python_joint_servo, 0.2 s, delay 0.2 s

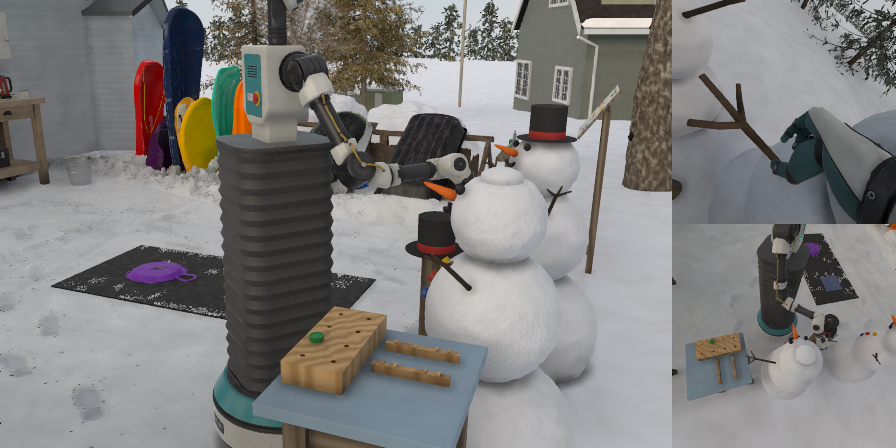R joints 10 29 81 11 -56 38, 497 -476 883, 9 7 -99, 81 -58 3, 17, tips 16 24 124, 15 70 126, 6 43 74, -10 41 63, -22 40 58. Torso joints 460. Base. Camera -873 -1939 1451, 47 84 -28, 87 -49 0
arm.servo_j([0.171, 0.505, 1.415, 0.187, -0.983, 0.667])
arm.gripper.move(0.017)
arm.move_thumb(0.016, 0.024, 0.124)
arm.move_index(0.015, 0.070, 0.126)
arm.move_middle(0.006, 0.043, 0.074)
arm.move_ring(-0.010, 0.041, 0.063)
arm.move_little(-0.022, 0.040, 0.058)
torso.move(0.460)
base.move(0.000, 0.000, 0.000)

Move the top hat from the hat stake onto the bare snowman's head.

arm.servo_j([0.149, 0.553, 1.481, 0.229, -1.031, 0.682])
arm.move_ring(-0.010, 0.041, 0.065)
arm.move_little(-0.022, 0.040, 0.059)
